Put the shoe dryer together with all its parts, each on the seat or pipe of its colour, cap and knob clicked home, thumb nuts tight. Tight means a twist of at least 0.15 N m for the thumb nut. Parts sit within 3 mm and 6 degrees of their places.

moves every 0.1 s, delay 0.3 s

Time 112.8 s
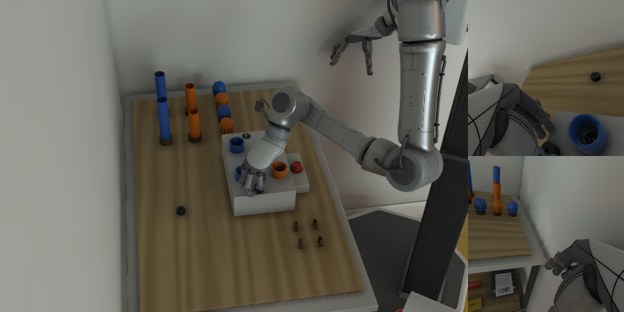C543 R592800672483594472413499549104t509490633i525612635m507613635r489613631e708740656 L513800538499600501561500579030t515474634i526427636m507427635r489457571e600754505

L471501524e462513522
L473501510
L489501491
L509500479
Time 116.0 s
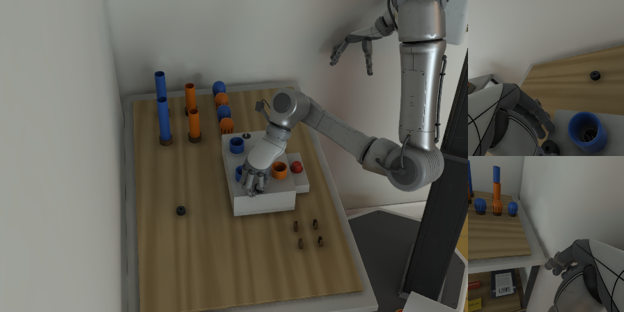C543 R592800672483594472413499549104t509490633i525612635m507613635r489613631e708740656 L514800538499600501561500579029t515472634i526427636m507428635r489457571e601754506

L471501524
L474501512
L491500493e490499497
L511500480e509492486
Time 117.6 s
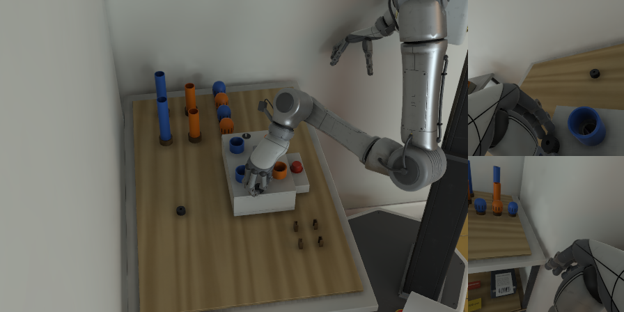C543 R592800672483594472413499549104t509490633i525612635m507613635r489613631e708740656 L514800539499600501561500579028t515471634i526427636m507427635r489457571e602754506

hold
L494500499
L490500499
L501501491
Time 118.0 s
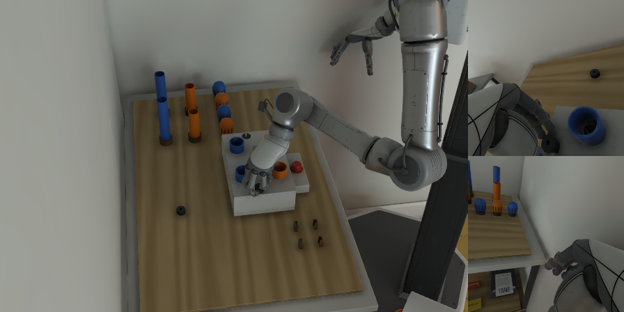C543 R592800672483594472413499549104t509490633i525612635m507613635r489613631e708740656 L514800540499600501561500579028t515471634i526427636m507428635r489457571e602754506

L518501483
L524500488e518494491
L518500500
L493501516
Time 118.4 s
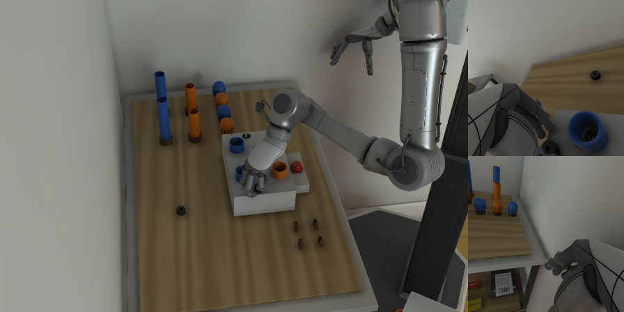C543 R592800673483594472413499549104t509490633i525612635m507613635r489613631e708740656 L513800538499600501561500579030t515473634i526427636m507428635r489457571e601754506

L471501525
L473500512
L490500493e490499497
L511500479e509493485
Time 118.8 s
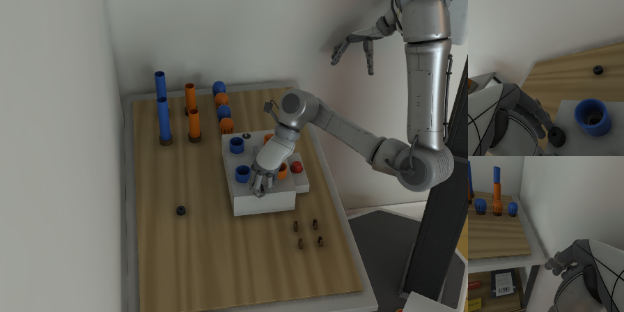C543 R592800672483594472413499549104t509490633i525612635m507613635r489613631e708740656 L515800540499600501561500579029t515471634i526426636m507427635r489457571e605753505

L524500478e521492485
L525500488e520494493
L516500501e510500502
L492501516e485510516
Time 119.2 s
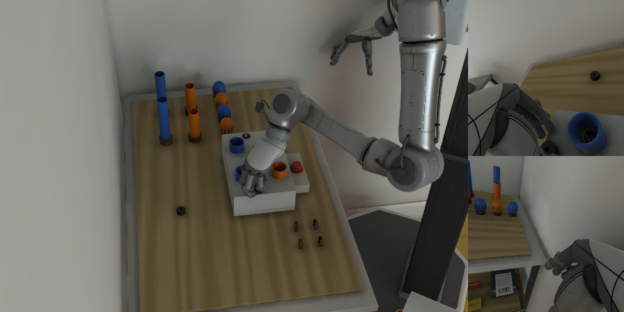C543 R592800672483594472413499549104t509490633i525612635m507613635r489613631e708740656 L513800538499600501561500579030t515474634i526427636m507428635r489457571e600754506

L472501524e465515524
L481501511
L502501492500499500500
L510501487500493500500
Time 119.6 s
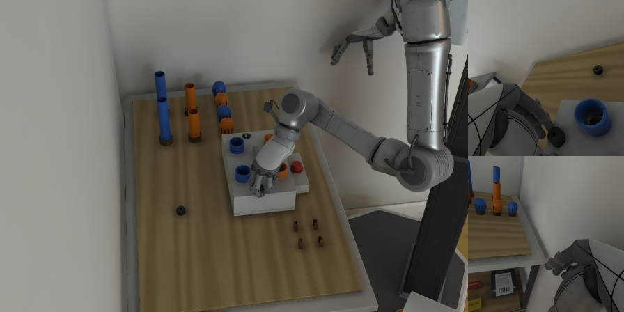C543 R592800672483594472413499549104t509490633i525612635m507613635r489613631e708741656 L515800540499600501561500579029t515471634i526426636m507427635r489457571e604753505

L507500494501487500500
L501500499500490500500
L499501500500496500500
L499501498
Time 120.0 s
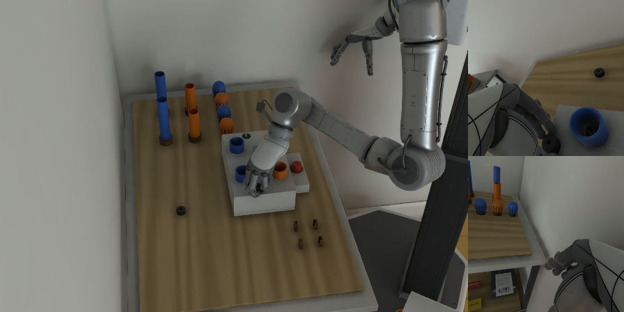C543 R592800672483594472413499549104t509490633i525612635m507613635r489613631e708740656 L514801539499600501555500583028t515471634i526427636m507427635r489457571e602755508

hold
hold
hold
Lt500497500i500504500m500503500
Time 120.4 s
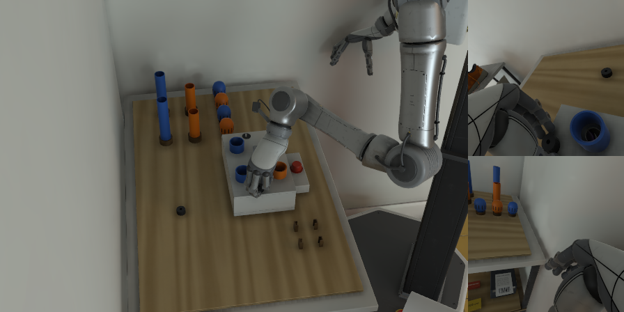C543 R592800672483594472413499549104t509490633i525612635m507613635r489613631e708741656 L514801539499600501549500587028t515471634i526427636m507428635r489457571e601757512

L500500499t501496500i500506500m500505500
Lt501496500i500506500
Lt501496500i500506500m500505500
Lt501496500i500502499m500505500
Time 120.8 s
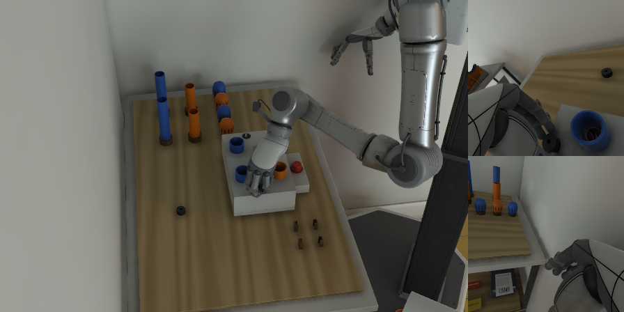C543 R592800672483594472413499549104t509490633i525612635m507613635r489613631e708741656 L514800539499600501550500587025t515470634i526429636m507429635r489457571e601757512

Lt500500499i499502499m500501500
Lt501488496i498508497m499505497r500500499
Lt502477492i498514496m499510495r500500497
Lt503472490i498516495m499513494
Lt503473489r500500497
Lt503472489i496516494m500513494r500500497
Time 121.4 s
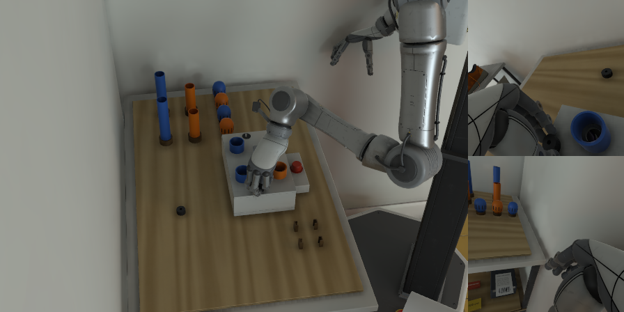C543 R592800672483594472413499549104t509490633i525612635m507613635r489613631e708741656 L514800539499600501550500587017t516467634i526433635m507433635r489457571e601757512

Lt503472489r500500497
Lt503469487i496518493m500514493r500500497
Lt503469487r500499497
Lt503469487r500499497
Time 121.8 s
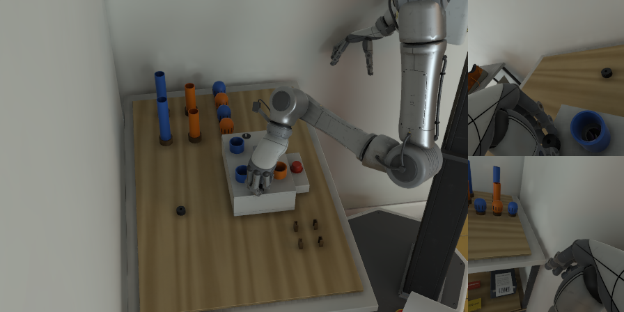C543 R592800672483594472413499549104t509490633i525612635m507613635r489613631e708741656 L514800539499600501550500587014t516465633i527435636m506435635r489457567e601757512

Lt503469487r500499497
L500500499500508500500t503469487r500499498
L500500499500522500500t503469487e500485470
L500500499500533500500t503469487r500498499
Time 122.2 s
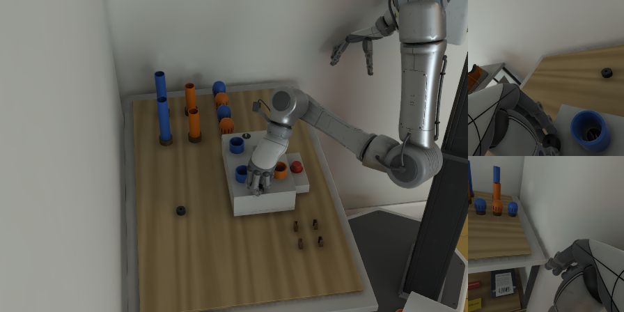C543 R592800672483594472413499549104t509490633i525612635m507613635r489613631e708741656 L514800539499600501550500587014t516465634i526435636m507435634r489456563e601757512

L500500499500536501500t503469487
L500500499500536501500t503469487m499514494e497468454
L501500499501536500500t503469487
L501500499501536500500t503469487
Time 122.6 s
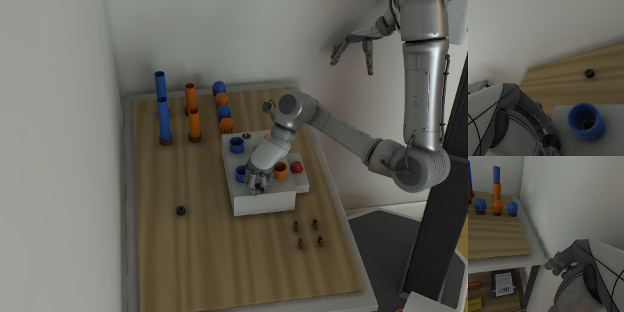C543 R592800672483594472413499549104t509490633i525612635m507613635r489613631e708740656 L514800539499600500572500569014t516465634i526435636m507435634r489454561e602750500

L500500499500536500500t502469487e483460461
L501500499500528500500t502469487
L501500499501514500500t502469487
Lt502469487
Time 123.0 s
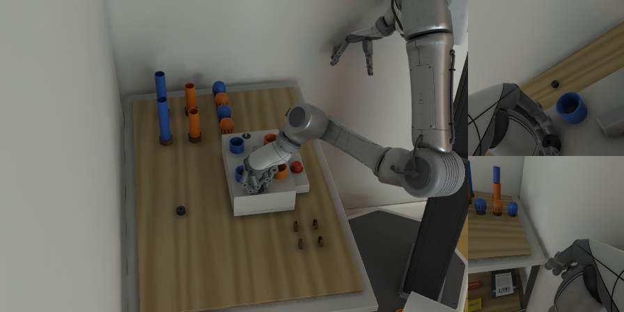C543 R592800672483594472413499549104t509490633i525612635m507613635r489613631e708740656 L514800539499600500597501522013t516465634i525435636m506435635r489453560e601735481

Lt502469487
Lt502470487
Lt501484495i499510497m500507497
Lt500501500i500501500m500501500
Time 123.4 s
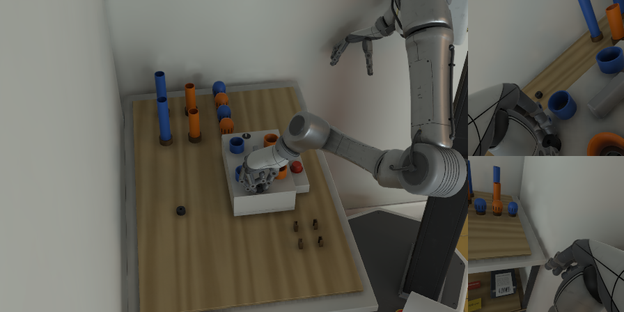C543 R592800672483594472413499549104t509490633i525612635m507613635r489613631e708740656 L514800539499600500600501498013t516464634i525434636m506436635r489453560e597727474

Li500499500m500499500
Lt500501500
Li500500499m500499500
Lt500501500i500499500m500499500
Lt499504500i499495500m500495500
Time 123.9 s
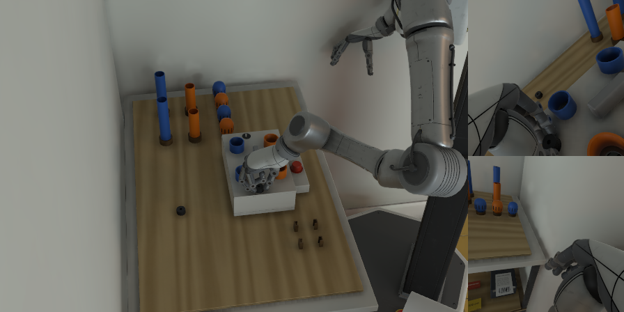C543 R592800672483594472413499549104t509490633i525612635m507613635r489613631e708740656 L514800539499600500600501497017t516467634i526432636m506434635r489453560e597726473

Lt499506500i499494500m501492500r500502505
Lt499504500i500496499m501492500r500503507
Lm501497500r500503507
Li501501500r500501506
Lm500502500
hold
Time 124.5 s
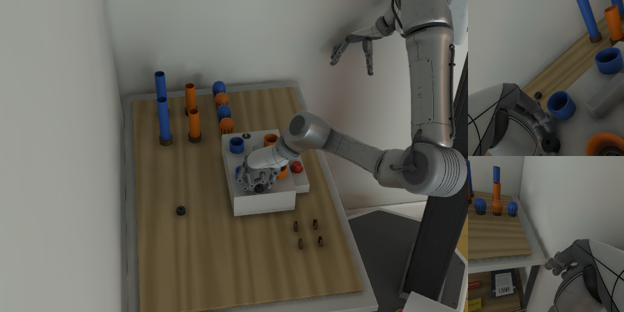C543 R592800672483594472413499549104t509490633i525612635m507613635r489613631e708740656 L514800539499600501600501497029t515472634i525427636m506427635r489455565e597726473

Lr500500501
hold
Lr500500501
hold
L500494499500501500500t499503500i500496500m500496500
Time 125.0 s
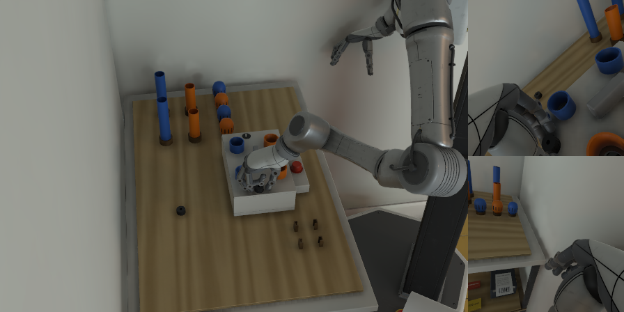C543 R592800672483594472413499549104t509490633i525612635m507613635r489613631e708740656 L514800539499600501600501497028t515472634i526428636m507427635r489456571e597726473

L498481499500503500500t499506500i500493500m500493500
L488477498500506500500
L473482497500509500500e464480489
L460493496500512500500e455481493
L454505495501514500500e454486499
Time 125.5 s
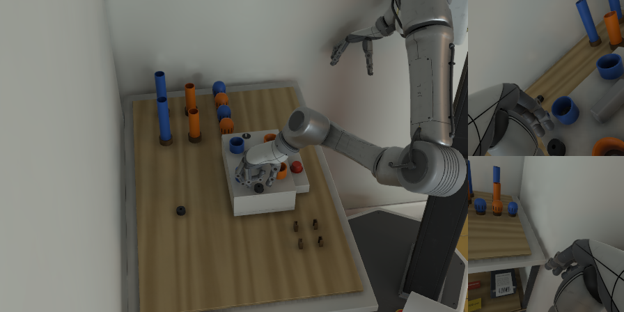C543 R592800672483594472413499549104t509490633i525612635m507613635r489613631e708740656 L513795539499600500600501494037t514476634i526423636m507423635r489456571e596724472

L453513495501514500500
L454517496500514500500
L455518496500514500500
L456520496500514500500
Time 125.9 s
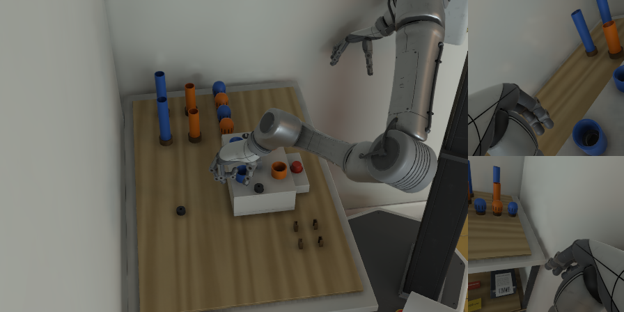C543 R592800672483594472413499549104t509490633i525612635m507613635r489613631e708741656 L496794538500600501597500476041t514478634i526421636m507421635r489456571e579716468

L457522496500513500500
L460522496500512500500
L468521496501511501500
L477520497501509501500
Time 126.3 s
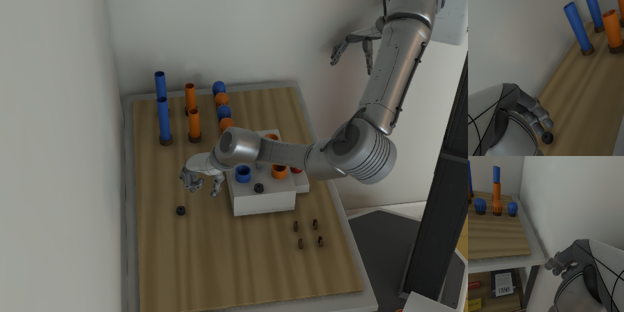C543 R592800672483594472413499549104t509490633i525612635m507613635r489613631e708741656 L476803537501600500590500456041t514478634i526421636m507421635r489456571e561713473

L487515498500506500500
L495507498
hold
L503500499500500501500
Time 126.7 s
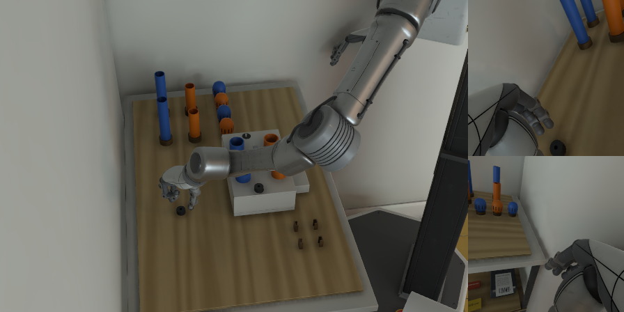C543 R592800672483594472413499549104t509490633i525612635m507613635r489613631e708740656 L463812536500600501582500442041t514478634i526421636m507421635r489456571e545711481

L502500499
L501501499500500500500
hold
L500500499
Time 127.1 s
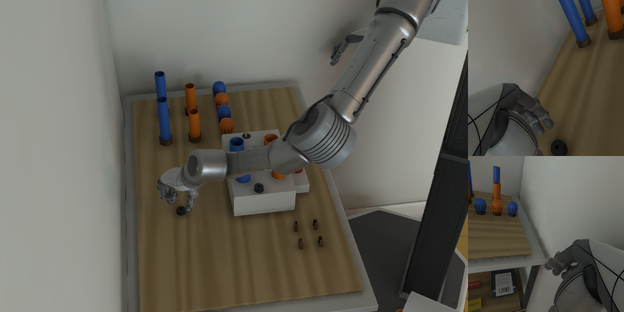C543 R592800672483594472413499549104t509490633i525612635m507613635r489613631e708740656 L463813536500600500581500441041t514478634i526421636m507421635r489456571e543711482

L500503499t501496500i500504500m500503500
L500508500t501495500i500506500m500505500
L501511500i500506500
L501511499t501496500i500506500m500505500
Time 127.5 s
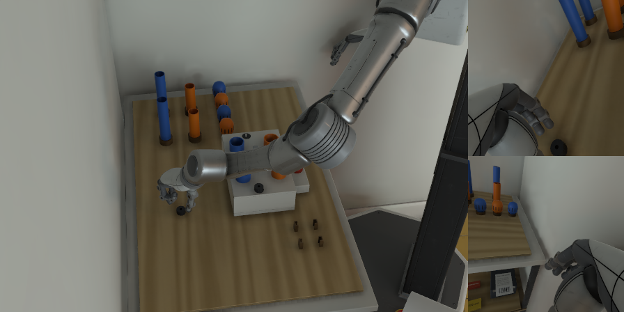C543 R592800672483594472413499549104t509490633i525612635m507613635r489613631e708740656 L462813536500600500581500441041t514478634i526421636m507421635r489456571e543711482

L501509499i500506500m500505500
L501507499t500497500i500506499m500505500
L501505499t500497500i500506499m500505500
Lt501497500i500505500m500505500
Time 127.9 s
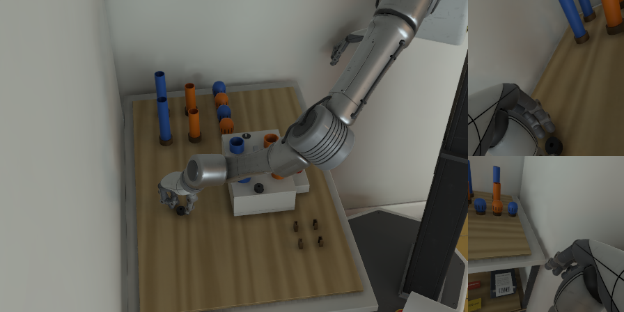C543 R592800672483594472413499549104t509490633i525612635m507613635r489613631e708740656 L462817536500600500581500441027t515472634i526430636m507428635r489456571e543714485

Lt501496500m500505500
Li500504500m500505500
Lt500501500i499500500m500505500
Lt500494499i499503499m500502499r500500499
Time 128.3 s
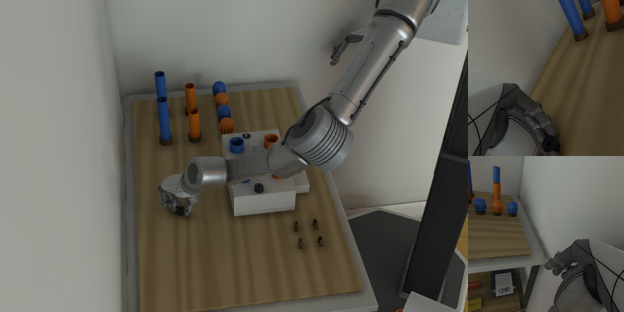C543 R592800672483594472413499549104t509490633i525612635m507613635r489613631e708740656 L462819536500600500581500441019t515469634i526435635m507433635r489456571e543715485

L501495500t501487496i499506498m500504497r500500497
L502486501t501486496i499506498
L507478506t501488497r500500497
L513472513t501488497i498507498m500506498r500500497
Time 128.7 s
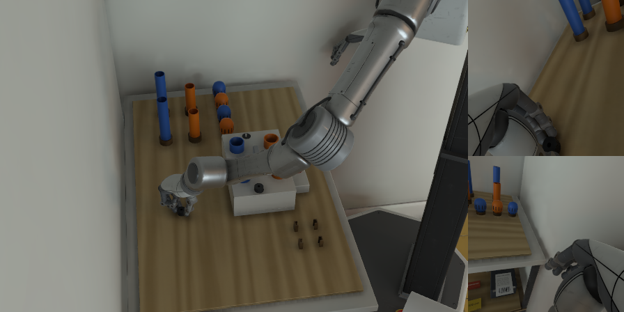C543 R592800672483594472413499549104t509490633i525612635m507613635r489613631e708740656 L462818536500600500581500441016t515468634i526437635m507435635r489456570e543715485

L519471522t501487497i498508498r500500497
L524473530t501485496i499509497m499507497r500500497e506497494
L528476534t501484495m499508497r500499497
L529479535t501483495i498509497r500499497
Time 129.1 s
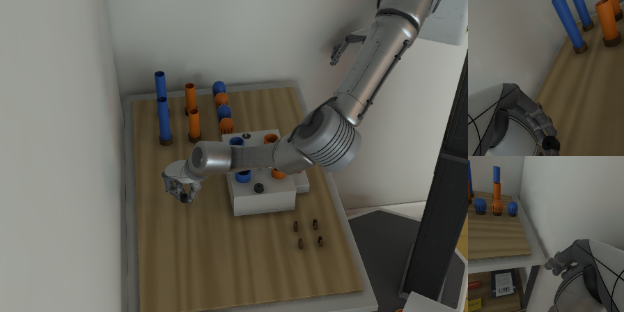C543 R592800672483594472413499549104t509490633i525612635m507613635r489613631e708740656 L466808541500600500581500442015t516467634i526436636m507435635r489456567e545712481

L530481537t501483495r500499497
L530483537t501483495r500499497
L530484537t501483495
L531485537t501483495m500507497r500499499
